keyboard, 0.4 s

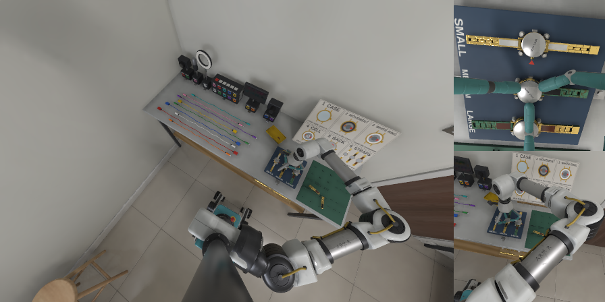R 368 947 259, 0 100 0, 85 0 53, 28, tips 0 -20 166, 18 10 167, -18 10 167. Base. Camera 950, -1 93 36, 100 1 0

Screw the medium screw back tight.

> w1 e28 x15 index -1 0 0
